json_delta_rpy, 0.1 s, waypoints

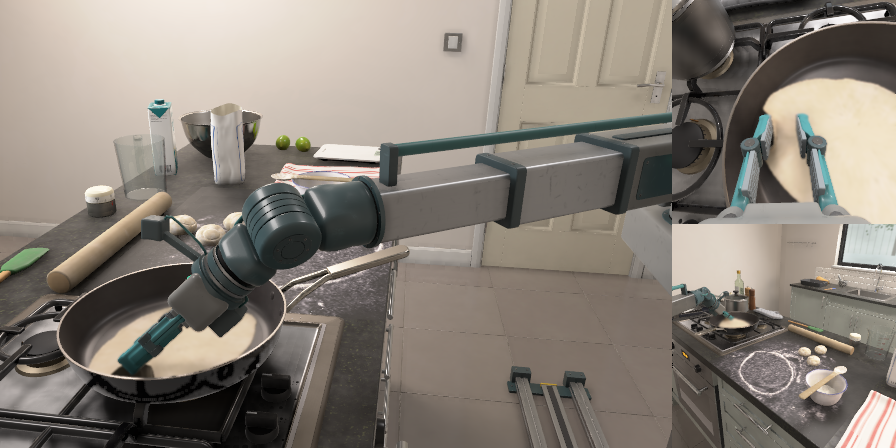R 871 461 996, 72 12 -69, 4 -99 -13, 28. Base. Camera 575 968 1376, 13 -92 -37, -99 -14 1

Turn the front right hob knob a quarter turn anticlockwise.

{"arm": {"position": {"x": 0.8, "y": -5.2, "z": 27.3}, "rotation": {"roll": -17.4, "pitch": -0.5, "yaw": 0.1}}, "base": {"forward": 0.0, "left": 0.1, "turn_left": 0.0}}
